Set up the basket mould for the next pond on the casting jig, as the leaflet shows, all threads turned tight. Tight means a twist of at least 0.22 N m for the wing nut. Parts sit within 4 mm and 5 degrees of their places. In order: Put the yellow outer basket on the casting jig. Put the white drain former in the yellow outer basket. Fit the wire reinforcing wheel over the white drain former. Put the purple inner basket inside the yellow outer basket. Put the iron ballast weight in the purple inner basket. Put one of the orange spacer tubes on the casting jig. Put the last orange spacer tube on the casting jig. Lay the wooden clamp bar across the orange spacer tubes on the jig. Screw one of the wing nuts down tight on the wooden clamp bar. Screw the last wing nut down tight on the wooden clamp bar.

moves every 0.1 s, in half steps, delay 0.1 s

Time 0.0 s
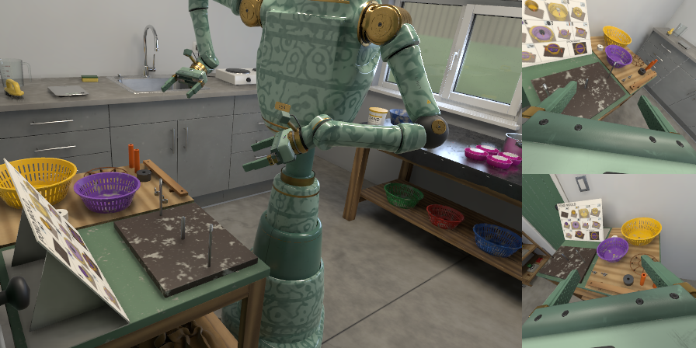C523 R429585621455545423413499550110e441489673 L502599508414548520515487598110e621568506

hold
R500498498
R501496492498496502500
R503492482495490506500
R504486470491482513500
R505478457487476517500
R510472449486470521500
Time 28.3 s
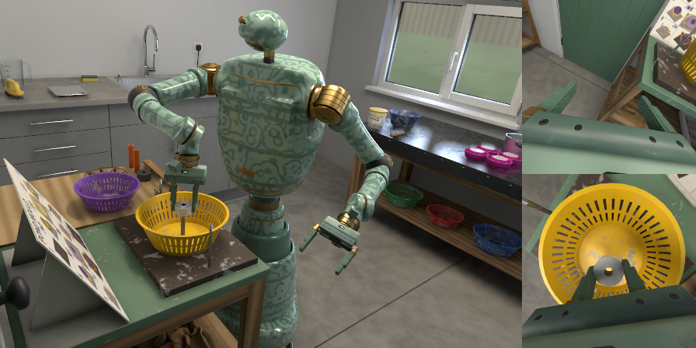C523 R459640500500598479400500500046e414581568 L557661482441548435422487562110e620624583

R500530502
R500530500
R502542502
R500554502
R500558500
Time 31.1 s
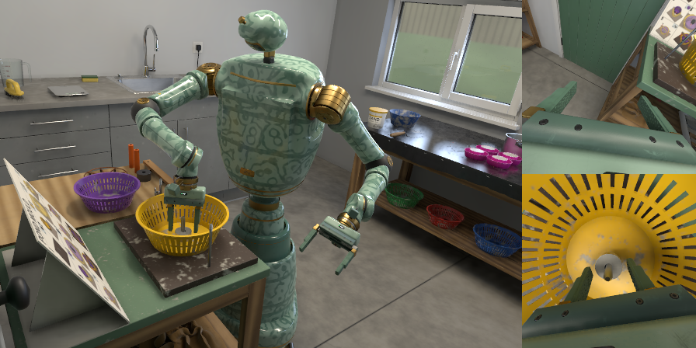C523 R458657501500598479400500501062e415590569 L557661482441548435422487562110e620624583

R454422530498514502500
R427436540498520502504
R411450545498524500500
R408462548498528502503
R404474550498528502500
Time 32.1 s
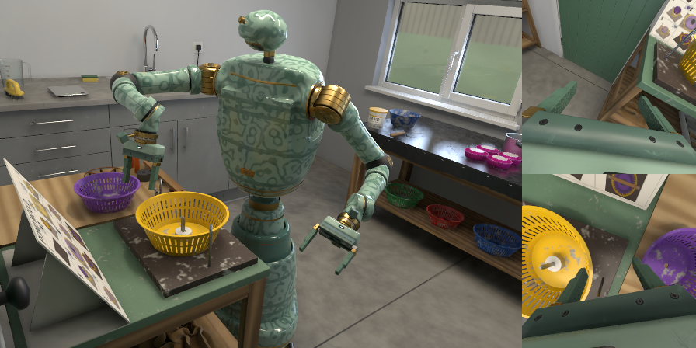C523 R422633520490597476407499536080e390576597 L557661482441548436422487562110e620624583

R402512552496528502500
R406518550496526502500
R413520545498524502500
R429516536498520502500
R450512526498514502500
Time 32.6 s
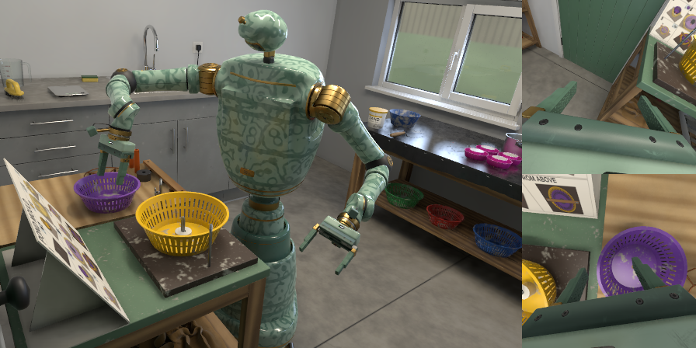C523 R394637534482596477420499559080e384578616 L557661482441548436422487562110e620624583

R469506517498508502500
hold
R498500502
hold
hold
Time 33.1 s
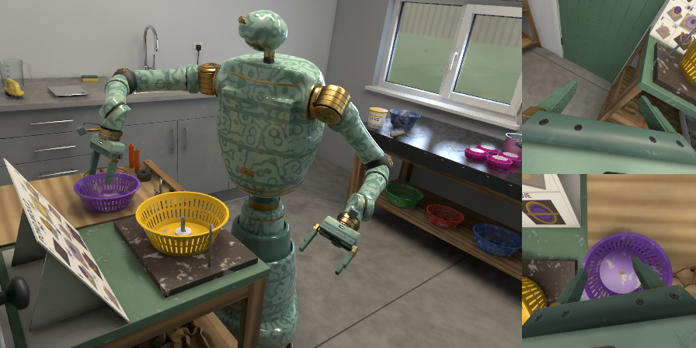C523 R386639538479595477424499565080e384578621 L557661482441548435422487562110e620624583

B499502496
B496510483
B492520465
B489529449
B486535439
B486538435
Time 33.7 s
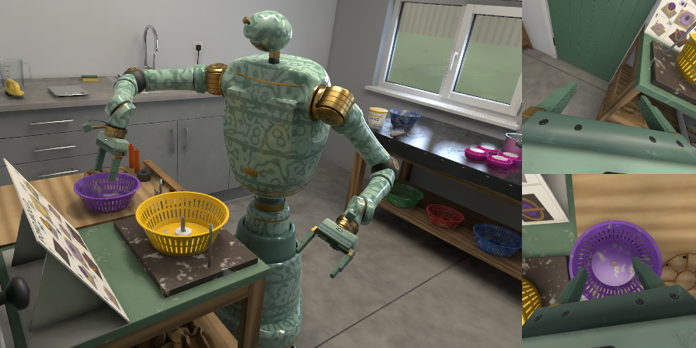C523 R387639549477595479430499571080e393578632 L553661478435548441428487568110e624624573

B486537437
L500500500 B488531447
B491522461
B496512479
hold
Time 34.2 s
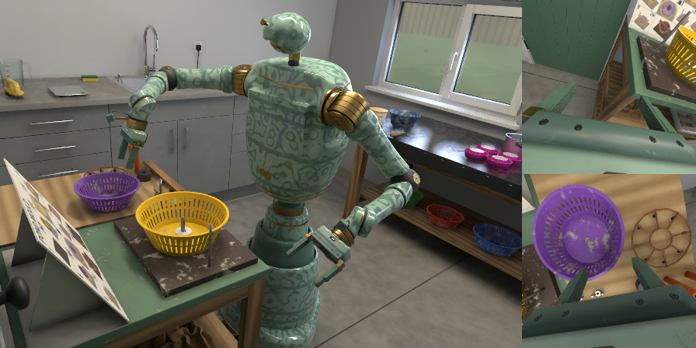C523 R396639573473595484446499584080e417578653 L543661471424548456444487582110e632624549

hold
hold
hold
hold
hold
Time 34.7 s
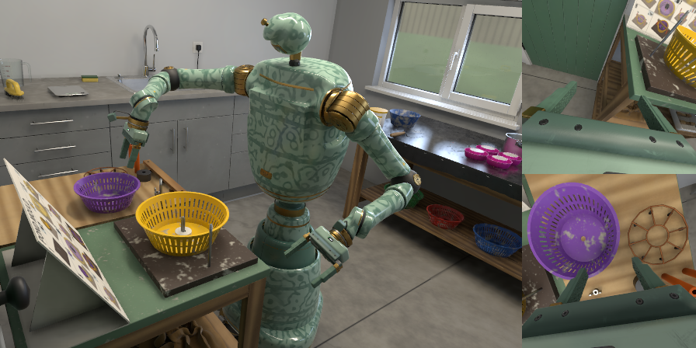C523 R396639575473595485447499585080e418578654 L542661470424548456445487582110e632624547

R498498502
R489494513500504500500
R478490524500508500504
R463492539498512502500
R452498552498514502507
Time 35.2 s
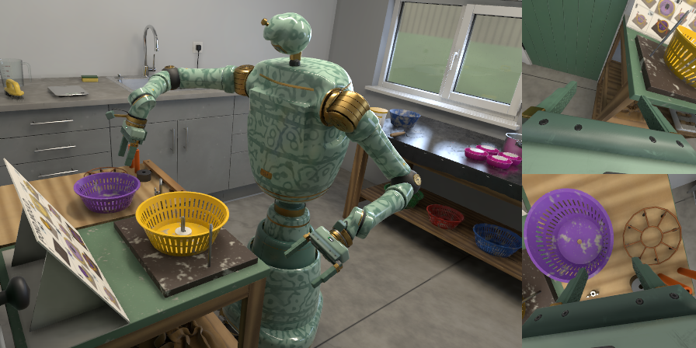C523 R392638578473595485450499587084e419578656 L542661470424548456445487582110e632624547

R447518558498516502500
R445540559498518502500
R446556556498520502500
R452560552500520502500
R459560543500518502500
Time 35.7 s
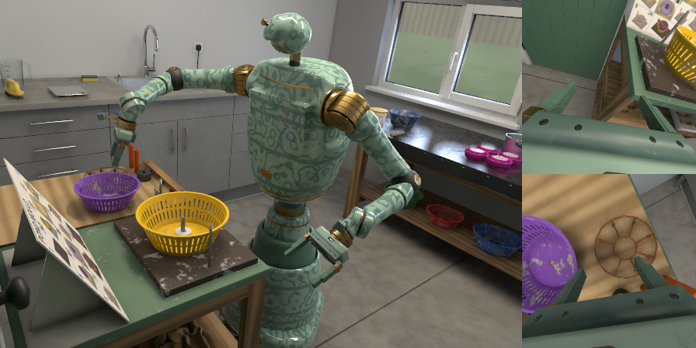C523 R379645591470595488463500593087e421580664 L542661470424548456445487582110e632624547

R469554535498514502500
R478542526498512502500
R485528517500508502500
R493516509
hold
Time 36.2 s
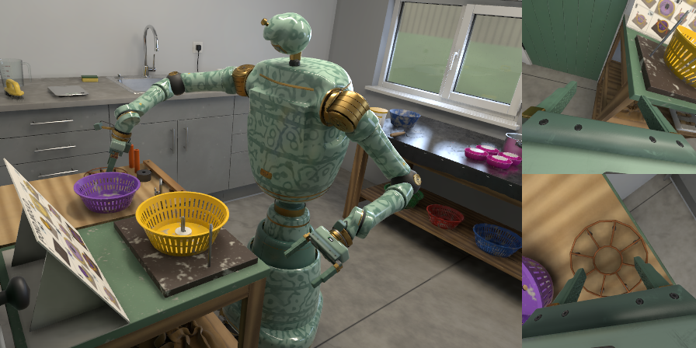C523 R371658600467594492475500597087e422585665 L542661470424548456445487582110e632624547

hold
hold
R498510496498502500500
R493520493498504500500
R491526493
R490524495
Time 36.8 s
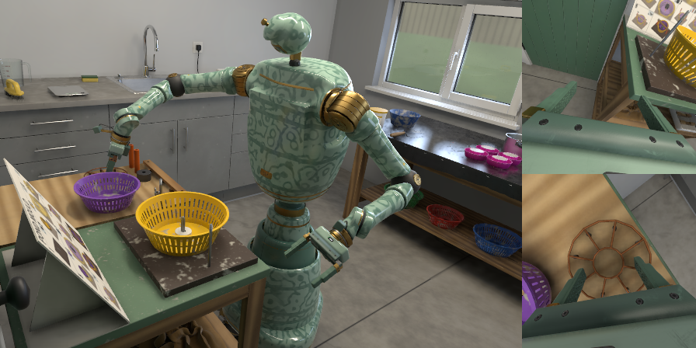C523 R370661599467594492477500597087e422586663 L542661470424548456445487582110e632624547

R492522499
R494516498
R498508498
hold
hold
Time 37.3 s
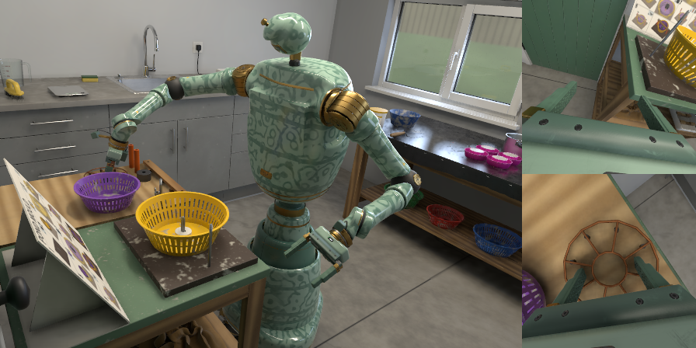C523 R368666598467594492477500597087e422589661 L542661470424548456445487582110e632624547

R500500502500500500462
hold
hold
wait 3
R502494500
R500486500
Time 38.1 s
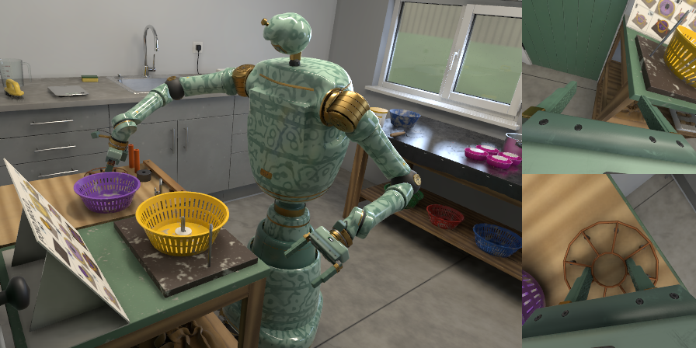C523 R368666598467594492477500597061e422589661 L542661470424548456445487582110e632624547

R500476500
R500462500500498502500
R500432498500494502500
R502404498500488500500
R507390493500486498500e500452520
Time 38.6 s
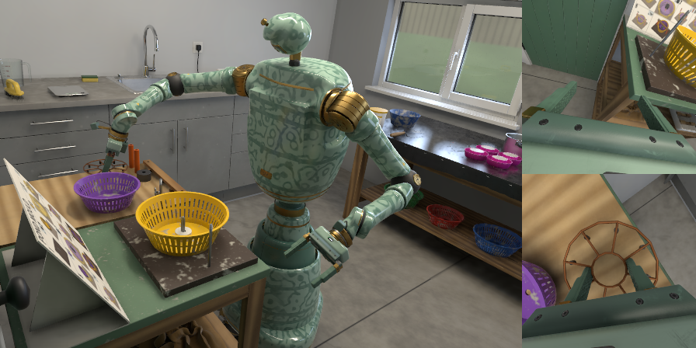C523 R368654598466594491474500597061e422585663 L542661470424548456445487582110e632624547

R517394483500484500500e499452514
R535412461500484500500e496468498
R553434440502482500500e490478479
R566458424502482500500
R572474418500484500500
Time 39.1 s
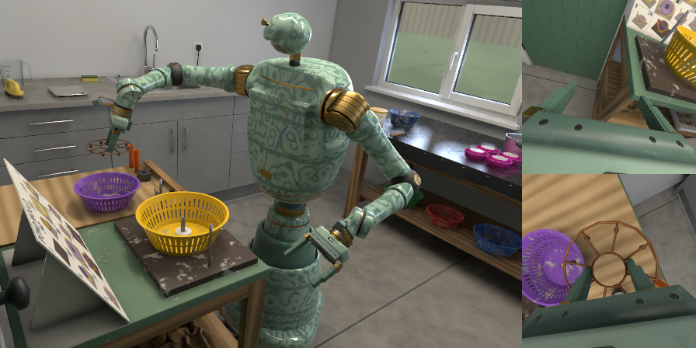C523 R377632589468594486459500591061e421576664 L542661470424548456445487582110e632624547

R575482416498486500500
R575484416500486500500
R576484418500486500500
R574484418500486500500
R574484418500484498500
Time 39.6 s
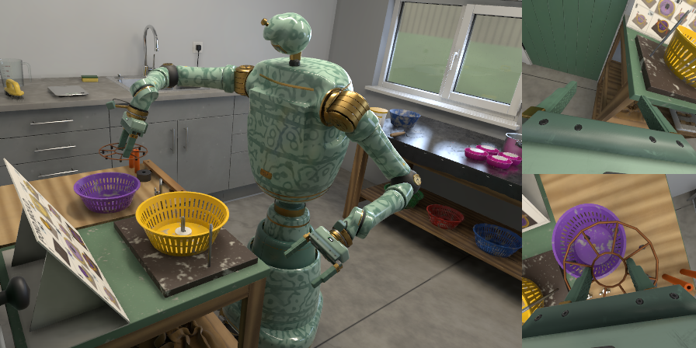C523 R397628567470594482448499585061e418574650 L542661470424548456445487582110e632624547

R575484416500484500500
R575484416500486500500
R575484416500486500500
R574484418498484500500
R574484418498484500500
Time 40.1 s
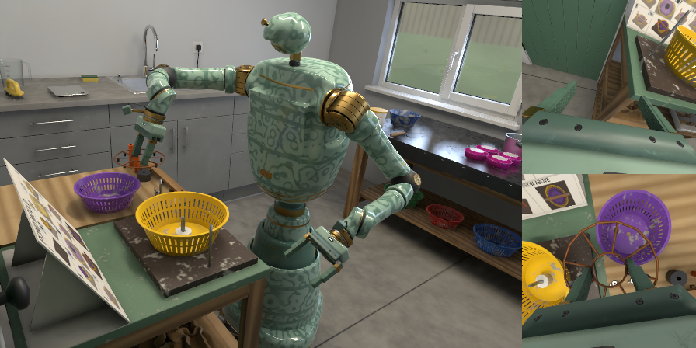C523 R417624545473594479437499577061e417573629 L542661470424548456445487582110e632624547

R574484418500486500500
R576484418500486500500
R576486418500486500500
R576488418498484500500
R574504420498484500500
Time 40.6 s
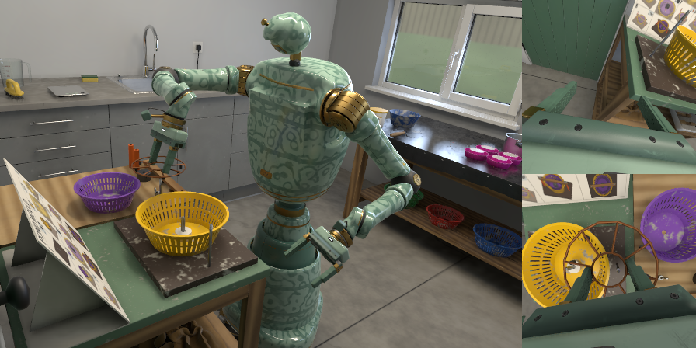C523 R437620523476594476427499568061e424571606 L542661470424548456445487582110e632624547

R570524422498484500500
R561552431500484500500
R551572440498484500500
R542580452498484500500
R535582463498486500500
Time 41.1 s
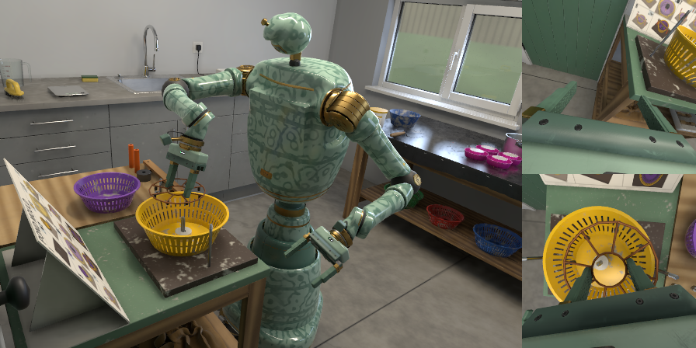C523 R454632505480594472418499557061e436576588 L542661470424548456445487582110e632624547

R522576476
R509568489
R500556498e510528499
R500544500e506512500
R500524502e502502500
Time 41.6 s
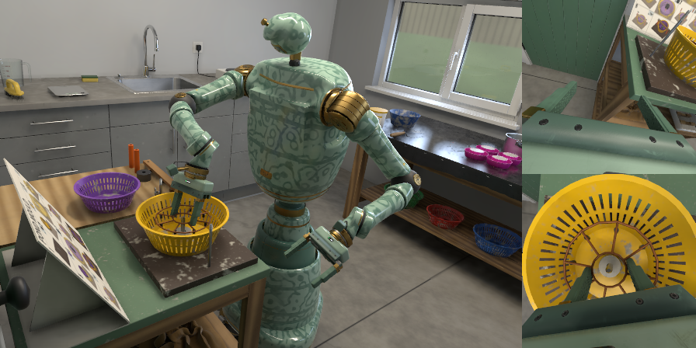C523 R458650500481594471415499553061e443587583 L542661470424548456445487582110e632624547

hold
hold
hold
R500506500500504498500
R502514500500508496500
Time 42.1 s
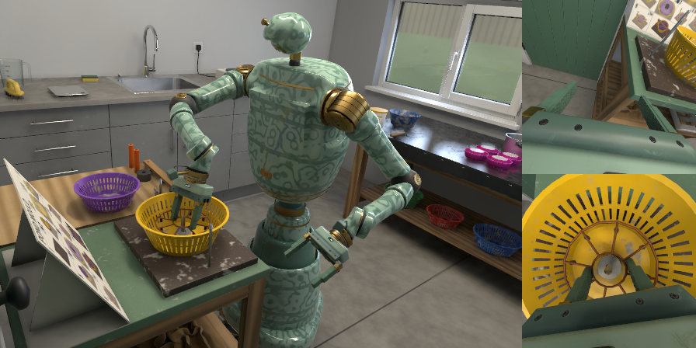C523 R458652500481594471416499554061e443588583 L542661470424548456445487582110e632624547

R502520500
R500522500
R500524500
R502526500
R502524500
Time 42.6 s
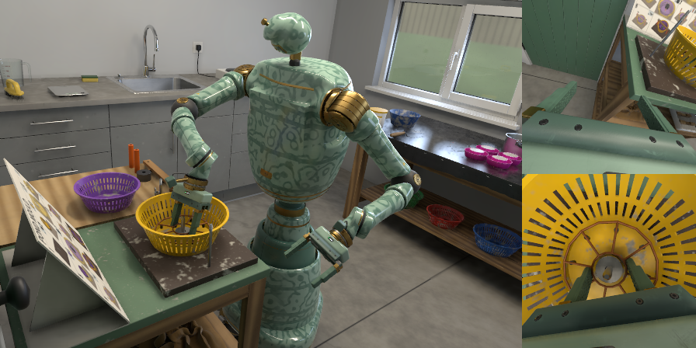C523 R458658500481594472417501556061e445591583 L542661470424548456445487582110e632624547

R500518500
R500510502
hold
hold
hold
R500498500500500500513
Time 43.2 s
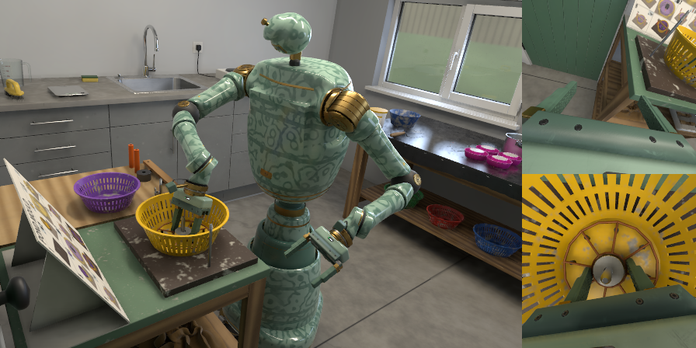C523 R458662500481594472417501556061e446594583 L542661470424548456445487582110e632624547

hold
hold
hold
R502488502
R504470506
R505446508
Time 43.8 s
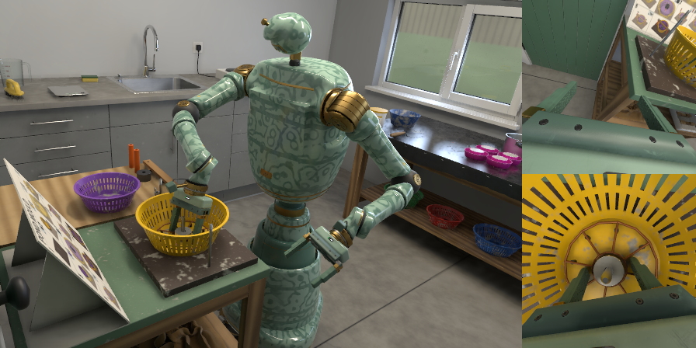C523 R458661500481594472417501556074e446593583 L542661470424548456445487582110e632624547

R507424511
R502416520500506498497
R490420529498516496500
R477428538495524492497
R467438545493530491500
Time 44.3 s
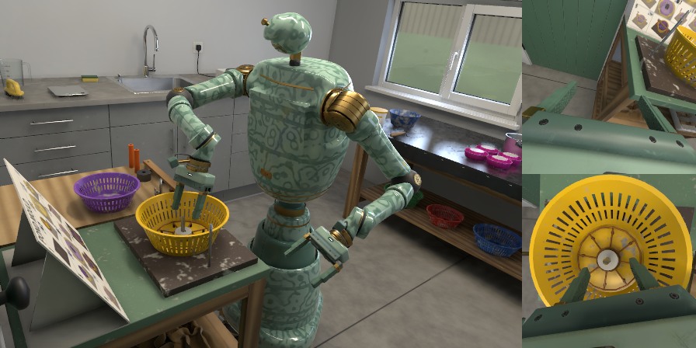C523 R459645503481594471419502559071e439582585 L542661470424548456445487582110e632624547

R464446549493534491497
R462446549491536491500
R462450549491536489496
R460454551491536489500
R458464552491536491497
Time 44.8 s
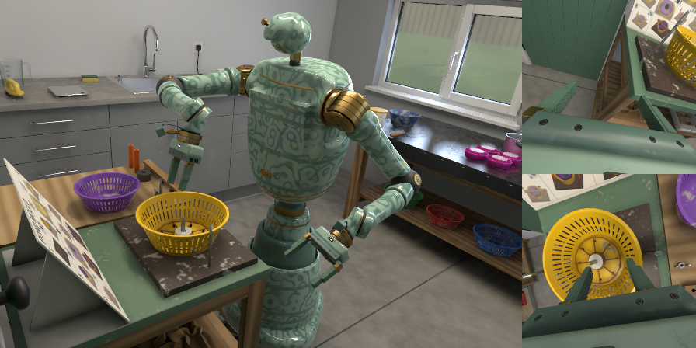C523 R449628516481593470442514580061e429576598 L542661470424548456445487582110e632624547

R458480554491536491500
R458498556493536489497
R456514558493536489500
R454524558491534491496
R454528558491534491500
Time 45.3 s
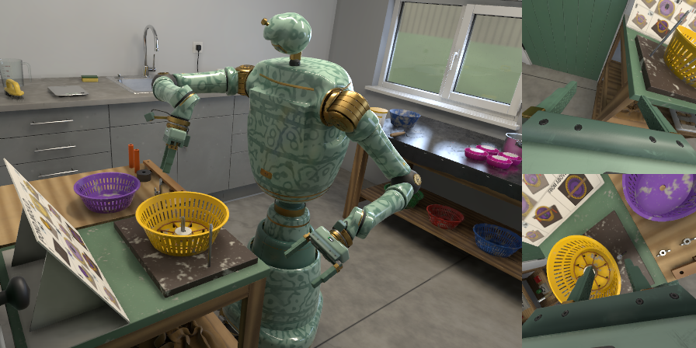C523 R438624530480593469473525593055e421577614 L542661470424548456445487582110e632624547

R454530558491536491497
R454530558491536491500
R455530560491534491496
R455530560491534491500
R455530560491534491500
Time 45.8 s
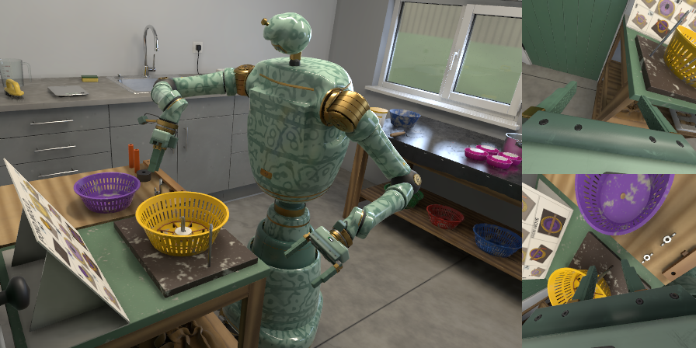C523 R425632545478592468506534594044e418585633 L542661470424548456445487582110e632624547

R455530560491536491500
R454530558491534491500
R454530558491534489500
R456528558491534491500
R458526554493532491500
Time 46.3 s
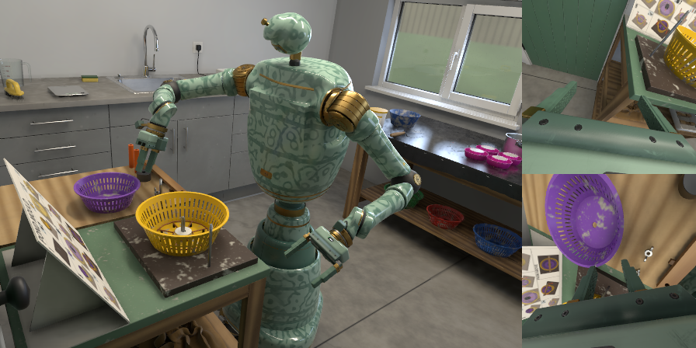C523 R413640561476592468538539584044e420591651 L542661470424548456445487582110e632624547

R467522543493526493500
R476516530496518496500
R485508519498510498500
hold
hold
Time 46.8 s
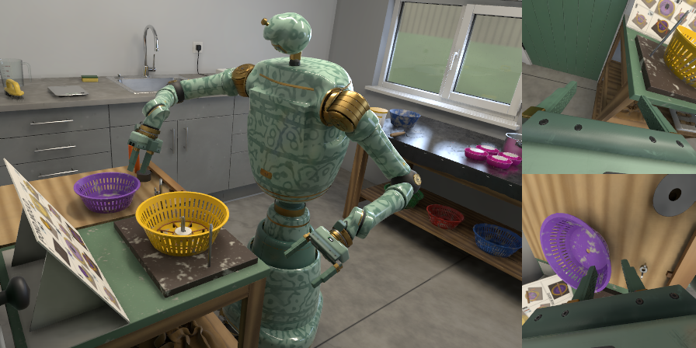C523 R405645571475591468556540572044e423592660 L542661470424548456445487582110e632624547

R502500500500500500500
hold
hold
R495510492
R489524487
R487536485
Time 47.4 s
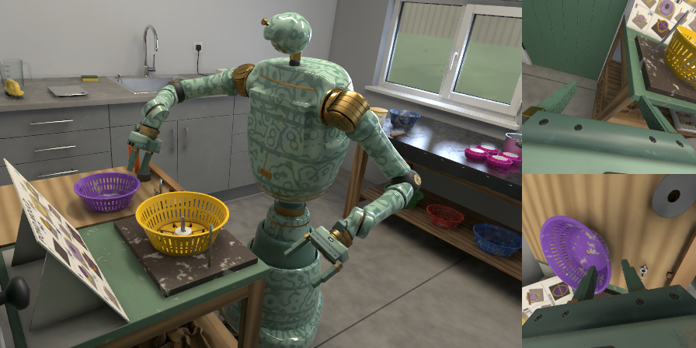C523 R404646571475591468557541572044e423593660 L542661470424548456445487582110e632624547

R489538487
R493532489
R493522493498500500492
R496514496
R498508498
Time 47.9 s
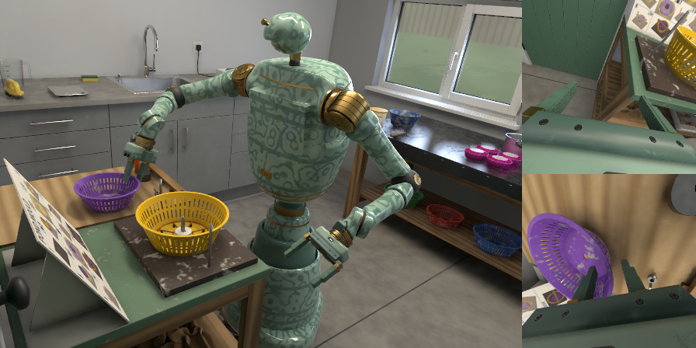C523 R402655567475591468557541572042e423597656 L542661470424548456445487582110e632624547

R500504498500500500492
hold
R500500500500500500492
hold
R500498502500500502492
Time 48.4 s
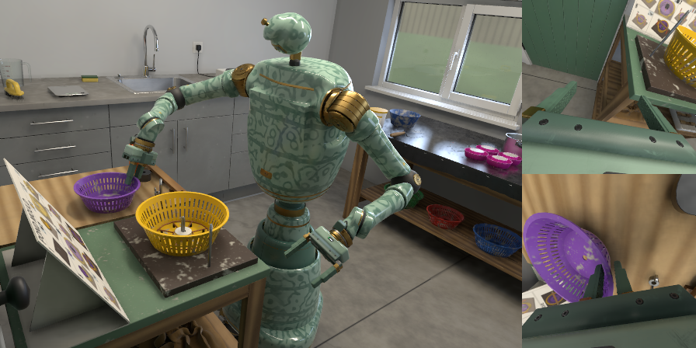C523 R401656567475591468557541572020e424598656 L542661470424548456445487582110e632624547

hold
R500498500500500500495
hold
R500500500500500500497
R500496500
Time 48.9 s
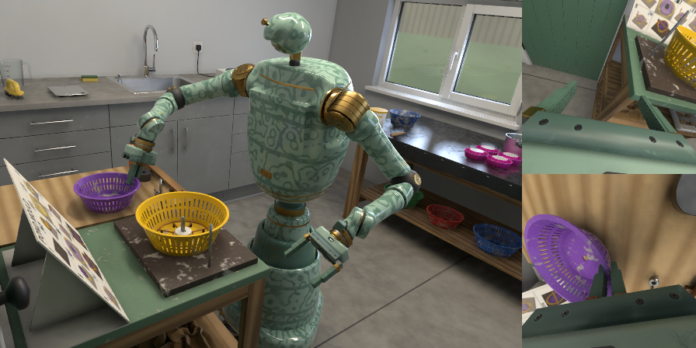C523 R401656567475591468556541572008e424598656 L542661470424548456445487582110e632624547

R502478500
R506456498500498500500
R519434484500492500500
R536418473498484500500
R545406464498480502500e482460479
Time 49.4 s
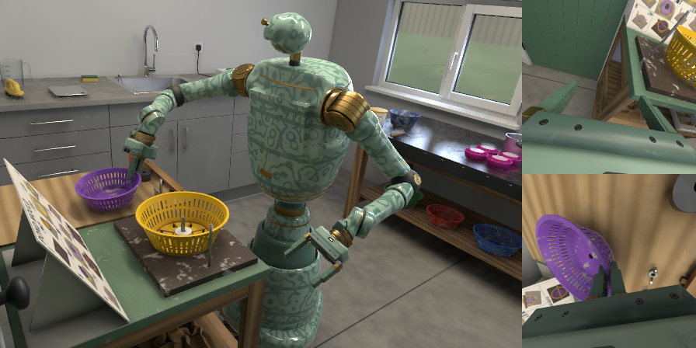C523 R403648566475591467555541573008e422595656 L542661470424548456445487582110e632624547

R547402462498478502500
R549400460498478500500
R551404460498478500500
R560416451498478500500
R572432442496478500500
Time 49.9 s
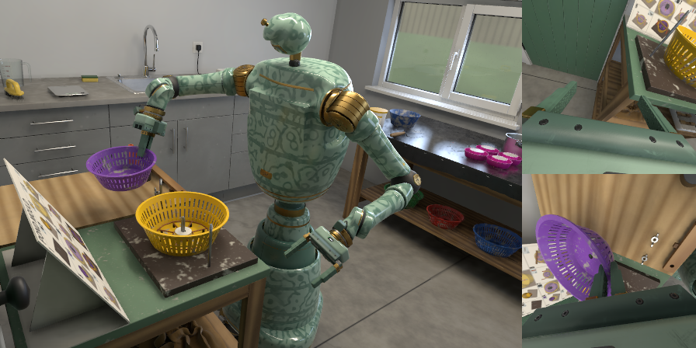C523 R414625557481590462541543581008e418585648 L542661470424548456445487582110e632624547

R581452435496478500500
R587466431498478500500
R589482429498476502500
R587498431496476502500
R579532439496476500500
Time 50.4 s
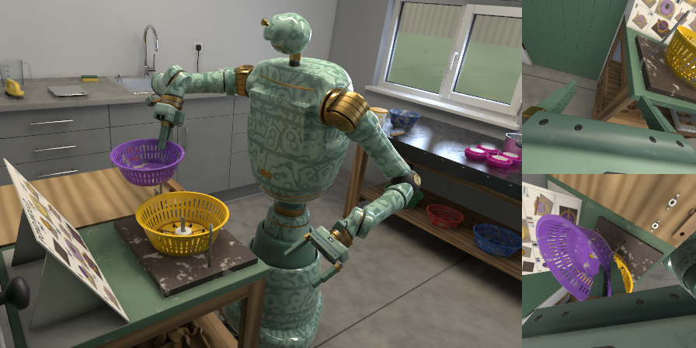C523 R437611539489590457522544587008e418580628 L542661470424548456445487582110e632624547

R570562446496478500500
R560576453496480500500
R553572460496482500500
R540558471498486500500
R527538482498490500500
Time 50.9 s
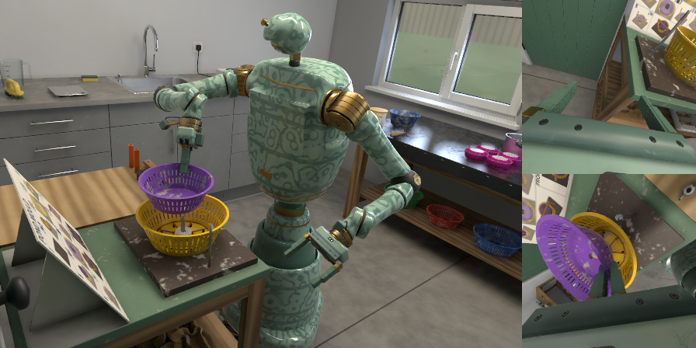C523 R455625525497589454504546588008e423590613 L542661470424548456445487582110e632624547

R513520491
R504506498
hold
hold
R498504498492500499500
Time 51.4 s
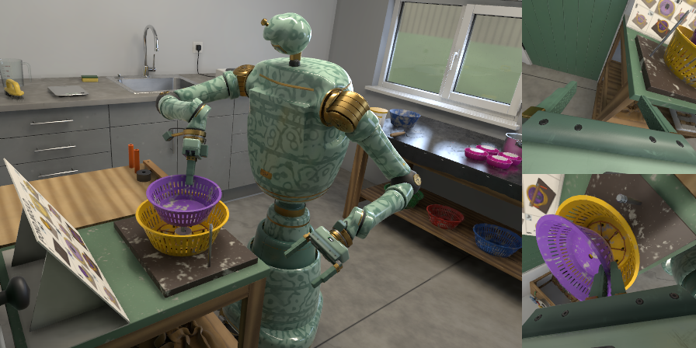C523 R459630522499588453500547588008e425593611 L542661470424548456445487582110e632624547

R498512498488500497500
R498518500490500497500
R498520500494500498500
R500526498
R502532500
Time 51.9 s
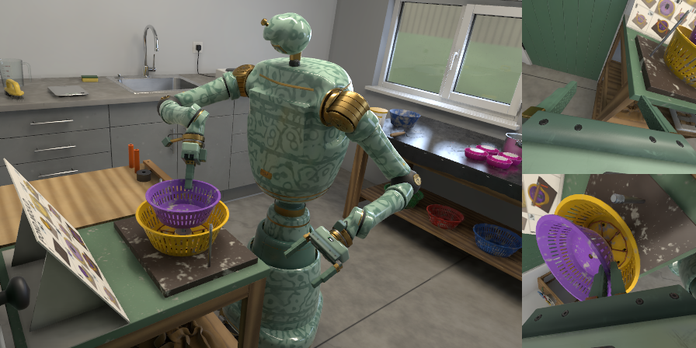C523 R458634522501585447501553585008e426598615 L542661470424548456445487582110e632624547

R502540500
R500544500
R500538500
R502526502
R502512502
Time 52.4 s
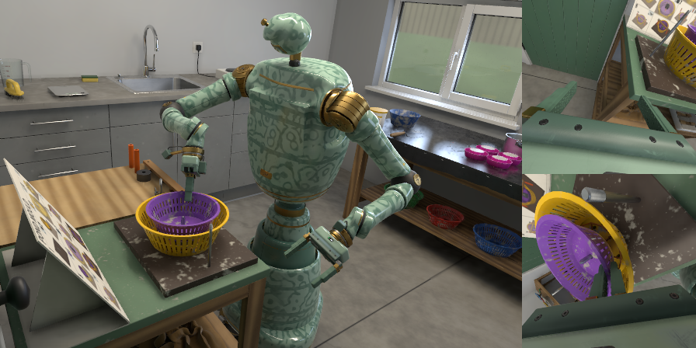C523 R458645522501585447501553585008e428604616 L542661470424548456445487582110e632624547

hold
hold
R500498500500500500510
hold
hold
hold
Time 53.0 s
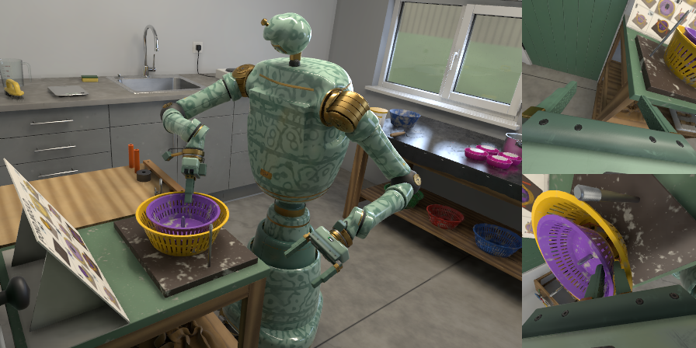C523 R458646522500585447501553585017e428605616 L542661470424548456445487582110e632624547

R500498504
R501484512
R498466524500500500505e483474515
R486452545504498502500
R469450565508498503511
R452470582514498505500
